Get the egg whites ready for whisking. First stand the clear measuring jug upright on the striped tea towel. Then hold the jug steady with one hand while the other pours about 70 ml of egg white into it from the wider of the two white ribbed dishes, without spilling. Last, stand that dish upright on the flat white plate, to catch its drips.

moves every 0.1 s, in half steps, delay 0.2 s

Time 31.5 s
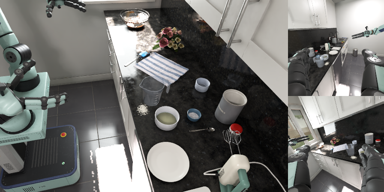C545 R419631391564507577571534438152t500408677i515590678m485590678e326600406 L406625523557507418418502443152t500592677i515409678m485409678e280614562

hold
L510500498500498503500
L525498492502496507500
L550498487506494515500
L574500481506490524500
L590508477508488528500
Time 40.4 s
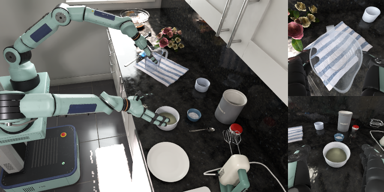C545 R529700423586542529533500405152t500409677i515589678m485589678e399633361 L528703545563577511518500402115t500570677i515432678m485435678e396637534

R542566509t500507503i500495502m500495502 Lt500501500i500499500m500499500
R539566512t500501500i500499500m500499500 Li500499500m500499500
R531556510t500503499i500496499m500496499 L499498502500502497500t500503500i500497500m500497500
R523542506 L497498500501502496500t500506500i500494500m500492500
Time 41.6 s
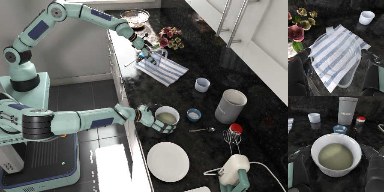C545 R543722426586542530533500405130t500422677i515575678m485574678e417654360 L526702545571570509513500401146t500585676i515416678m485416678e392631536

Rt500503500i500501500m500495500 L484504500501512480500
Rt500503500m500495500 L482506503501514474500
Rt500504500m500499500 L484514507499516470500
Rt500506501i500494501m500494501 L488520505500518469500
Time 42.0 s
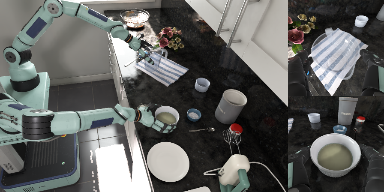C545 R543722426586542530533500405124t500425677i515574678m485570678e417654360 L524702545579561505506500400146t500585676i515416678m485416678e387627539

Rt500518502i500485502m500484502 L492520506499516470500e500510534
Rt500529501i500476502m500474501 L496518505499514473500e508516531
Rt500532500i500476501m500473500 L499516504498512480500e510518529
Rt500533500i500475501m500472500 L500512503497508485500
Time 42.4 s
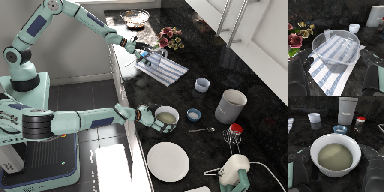C545 R543722426586542530533500405119t500428677i515571679m485569678e417654360 L522706546590543495494500400146t500585676i515416678m485416678e385626545

hold
L500502500500502497500
hold
hold
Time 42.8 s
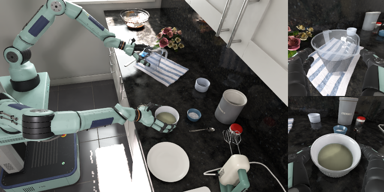C545 R543722426586542530533500405118t500429677i515571679m485568678e417654360 L522707546593534490489500401146t500585676i515416678m485416678e386629549

R500488500 L513504497t500497500i500502500m500501500
R499474502 L524508497t500494500i500505500m500505500
R501456511500496500500 L527510496
R500444521500490500500 L523506498i500504500m500504500
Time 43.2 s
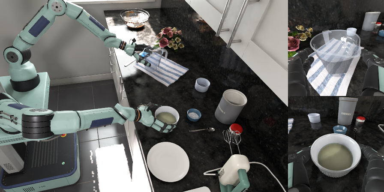C545 R543721426586542529532500405118t500429677i515571679m485569678e417654360 L523708546593534490489500401143t500583677i515418678m485417678e387630550

R501436543500484500500 L513504497t500498500i500504500m500504500
R500436562500480500500 Li500504500m500504500
R501436579500476500500 Lt500498500i500504500m500504500
R502440585500476500500 Lt500497500i500504500m500504500
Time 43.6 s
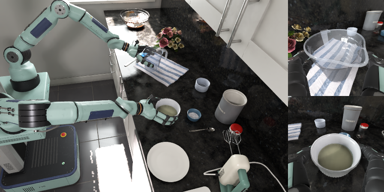C545 R543710433583542537540500409118t500429677i515571679m485569678e415646365 L528710545593534490489500401132t500578677i515424678m485423678e390634549

R502444591500476500500 Lt500497500i500504500m500504500
R502448593498476499500 Lt500497500i500505500m500504500
R502450593500476500500 Lt500497500i500505500m500504500
R500452594500478500500 Lt500497500i500505500m500504500
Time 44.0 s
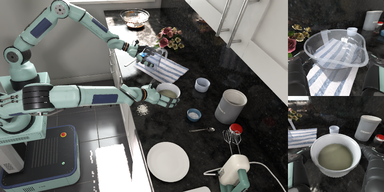C545 R543698452575542551556500417118t500429677i515571679m485569678e416639377 L527710545593534490489500401124t500575677i515428678m485428678e390634549

R500454594495478496500 Lt500497500i500505500m500505500
R498454595490478494500 Lt500497500i500505500m500505500
R497456597481480492500 Lt500496500i500505500m500505500
R497460597475482489500 Lt500496500i500505500m500505500
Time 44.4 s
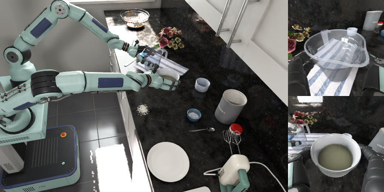C545 R543688472566543562570497428118t500429677i515571679m485569678e419636391 L527710545593534490489500401115t500571677i515434678m485433678e390634549

R494462594472484487500 Lt500496500i500501500m500505500
R492466587471486488500 Lt500501500m500505500
R489470585469488487500 Lt500499500i500501500m500501500
R486472588469488487500 Lt500495500i500505500m500503500
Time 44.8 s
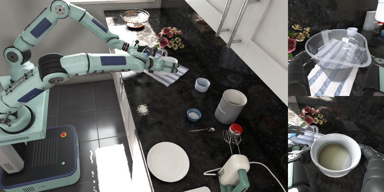C545 R542681493560550562578480441118t500429677i515571679m485568678e420633410 L527710545593534490489500401109t500569677i515436678m485438678e390634549

R481478591471490488500 Lt500489501i500508501m500505501
R478484589472494490500 Lt500488501i500509501m500508501
R477490577480496493500 Lm500508500
R477494562487496497500 Lt500488501i500511500m500509500
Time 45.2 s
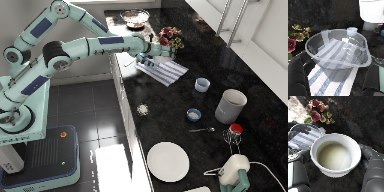C545 R539676512560558555580461454118t500429677i515571679m485568678e418632430 L528710545593534490489500401107t500568677i515437678m485438678e390634549

R484500541494498498500 L500500500
R487500528498498499500 Li500510500
R491500514
hold
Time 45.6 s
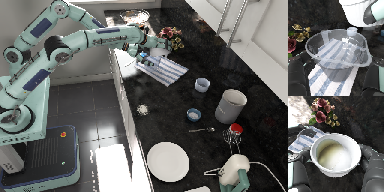C545 R535676524560561551580455460118t500429677i515571679m485568678e416633443 L527710545593534490489500401107t500568677i515437678m485439678e390634549

hold
hold
hold
hold
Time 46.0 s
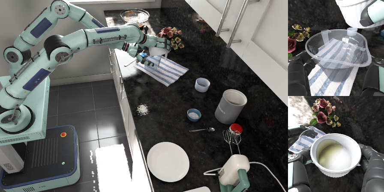C545 R534676525560561552580455460118t500429677i515571679m485568678e415634444 L527710545593534490489500401107t500568677i515437678m485439678e390634549

hold
hold
hold
hold
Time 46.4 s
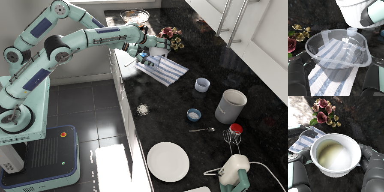C545 R534676525560561552580455460118t500429677i515571679m485568678e415634444 L527710545593534490489500401107t500568677i515437678m485439678e390634549

hold
R499496502494500498500
R499494502491500495500
R496492505488500493500
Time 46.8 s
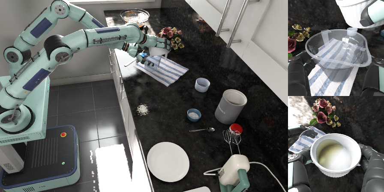C545 R534676525560561551580455460118t500429677i515571679m485568678e415634444 L527710545593534490489500401107t500568677i515437678m485439678e390634549

R496492502484500491500
R495492506481500492500
R496492507481500492500
R498494506484500491500
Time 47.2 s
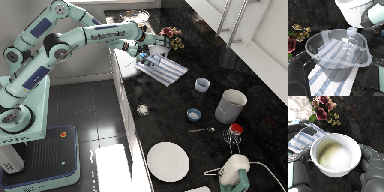C545 R534675525563563545577447466118t500429677i515571679m485568678e413633448 L527710545593534490489500401107t500568677i515437678m485439678e390634549

R497494503486500491500
R496494502488502493500
R496494505490500494500
R496496505490500494500
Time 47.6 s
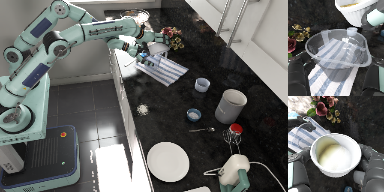C545 R533674526567564538574439472118t500429677i515571679m485568678e411634453 L527710545593534490489500401107t500568677i515437678m485439678e390634549

R496496505488500495500
R496496505488500495500
R496496505488500493500
R496498505488500493500
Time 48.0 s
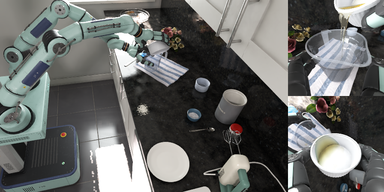C545 R533674527569564533572434477118t500429677i515571679m485568678e409634457 L527710545593534490489500401107t500568677i515437678m485439678e390634549

R495498506490502494500
R496498505488502495500
R496496505488500495500
R496496505488500493500
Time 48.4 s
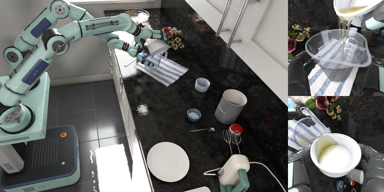C545 R532674528573563527568429483118t500429677i515571679m485568678e407635461 L527710545593534490489500401107t500568677i515437678m485439678e390634549

R496498505488500493500
R495498506488500495500
R496498505488500495500
R496500505490500494500
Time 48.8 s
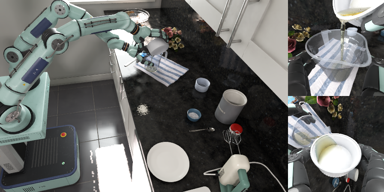C545 R532674529575562522565425489118t500429677i515571679m485568678e405636465 L527710545593534490489500401107t500568677i515437678m485439678e390634549

R495498506490500494500
R496498505491500495500
R497498503493500496500
R499498502495500496500
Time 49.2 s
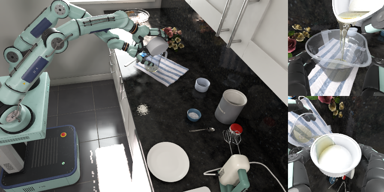C545 R531674530578561517562422495118t500429677i515571679m485568678e404637468 L527710545593534490489500401107t500568677i515437678m485439678e390634549

R497496503497500497500
hold
hold
hold
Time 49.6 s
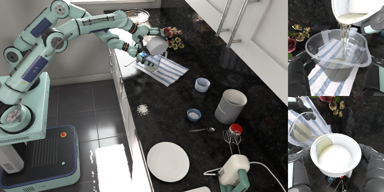C545 R531674531579560515561421498118t500429677i515571679m485568678e403638470 L527710545593534490489500401107t500568677i515437678m485439678e390634549

hold
hold
hold
hold
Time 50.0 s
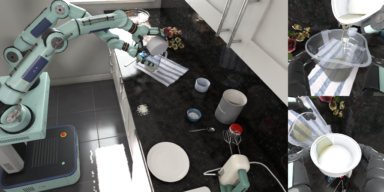C545 R531674531579560515561421498118t500429677i515571679m485568678e403638470 L527710545593534490489500401107t500568677i515437678m485439678e390634549

hold
hold
R500498497503500503500
R502498494509500505500
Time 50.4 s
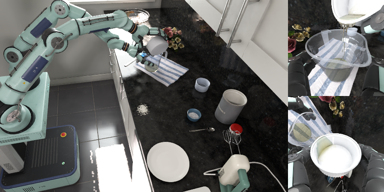C545 R531674531579560515561421498118t500429677i515571679m485568678e403638470 L527710545593534490489500401107t500568677i515437678m485439678e390634549

R505498488516500509500
R506496487522500511500
R506496484528500513500
R506498484531500516500
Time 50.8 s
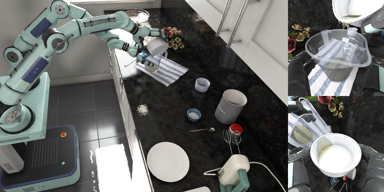C545 R532674529576562520564424491118t500429677i515571679m485568678e404637467 L527710545593534490489500401107t500568677i515437678m485439678e390634549

R507498482533500517500
R510498479534500515500
R514500462534500515500
R519496443535502514500
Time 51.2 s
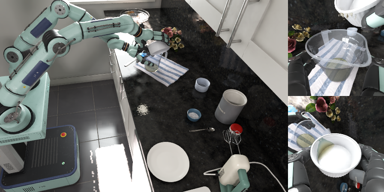C545 R533674527569564534572436474118t500429677i515571679m485568678e409634457 L527710545593534490489500401107t500568677i515437678m485439678e390634549

R521496429535504514500
R517498420535504514500
R511500412535506514500
R507504404535506514500 Lt500491500i500507500m500506500
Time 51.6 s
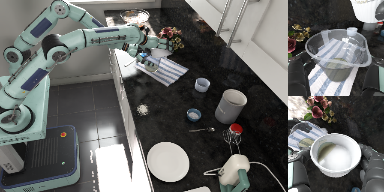C545 R537674515563560549578453458118t500429677i515571679m485568678e414631442 L527710545593534490489500401107t500568677i515437678m485439678e390634549

R501506399532508511500 Lt500497500i500502500m500502500
R499510395531512510500 L499498502t500501500i500499500m500499500
R493512393528514510500 L497498500
R492514391526514509500 Lt500501500i500499500m500499500
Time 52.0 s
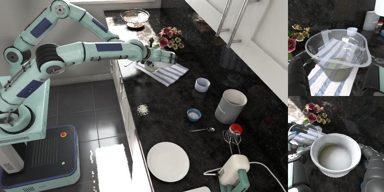C545 R539675495561552559578472444118t500429677i515571679m485568678e416628419 L528710545593534490489500401108t500568676i515437678m485439678e390634549

R490514390522516508500 Li500499500m500499500
R490516390519518508500 Lt500503500i500497500m500497500
R488516393516518506500 Lt500506500i500493500m500492500
R488518393513518506500 L499498502t500508500i500491500m500489500
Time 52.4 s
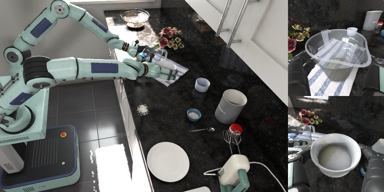C545 R537679471566545560571488431118t500429677i515571679m485568678e413627397 L527710545593534490489500401111t500570676i515435678m485437678e390634549

R488520393510520503500 L489494501t500508500i500489500m500488500
R489518394507522504500 L476490503t500508500i500489500m500488500
R489520394506522502500 L459484505t500510500i500489500m500488500
R489520394503522503500 L445480506t500508501i500489500m500489500
